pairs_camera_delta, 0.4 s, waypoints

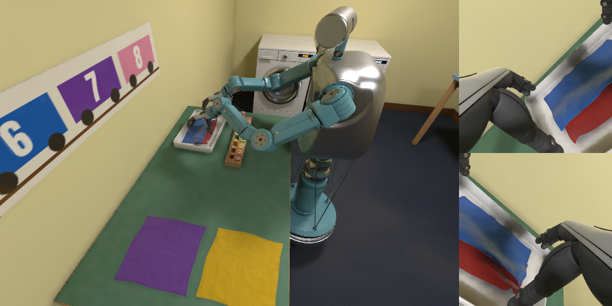R -99 -251 1367, -13 72 68, -95 -28 12, 96, tips 15 -12 123, 21 105 124, 4 106 125. L -154 -126 1222, -13 72 68, 95 28 -12, 96, tips 15 12 123, 22 -105 124, 4 -106 125. Base. Camera 818, 1 -75 -66

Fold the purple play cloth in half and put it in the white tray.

R: position x=+7 y=+3 z=-8 rotation rx=-1.1 ry=+4.1 rz=-3.3 thumb thumb_x=+0 thumb_y=+0 thumb_z=+0 index index_x=+0 index_y=+0 index_z=+0 middle middle_x=+0 middle_y=+0 middle_z=+0 | L: position x=+4 y=+2 z=-8 rotation rx=-1.6 ry=+4.0 rz=-3.4 thumb thumb_x=+0 thumb_y=+0 thumb_z=+0 index index_x=+0 index_y=+0 index_z=+0 middle middle_x=+0 middle_y=+0 middle_z=+0 | base forward=+0 left=+1 turn_left=+0.0
